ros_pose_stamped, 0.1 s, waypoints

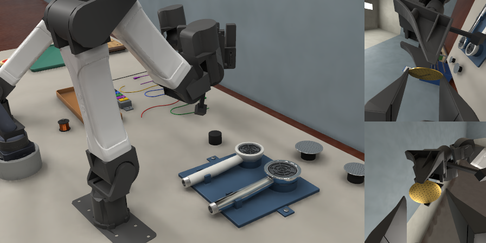R 432 -160 205, 64 76 13, -76 65 0, 75. L 442 -143 206, -7 -100 7, -8 -6 -99, 59. Camera -243 -909 504, 56 71 -43, 77 -64 -5
right_pose: {position: {x: 0.4316, y: -0.1599, z: 0.2050}, orientation: {x: -0.275, y: 0.597, z: 0.318, w: 0.683}}
right_gripper: {position: 0.0750}
left_pose: {position: {x: 0.4424, y: -0.1430, z: 0.2061}, orientation: {x: 0.002, y: -0.682, z: 0.730, w: 0.053}}
left_gripper: {position: 0.0590}

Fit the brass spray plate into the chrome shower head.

right_pose: {position: {x: 0.4354, y: -0.1559, z: 0.2048}, orientation: {x: -0.275, y: 0.595, z: 0.320, w: 0.684}}
left_pose: {position: {x: 0.4425, y: -0.1430, z: 0.2058}, orientation: {x: 0.001, y: -0.684, z: 0.728, w: 0.048}}
left_gripper: {position: 0.0574}
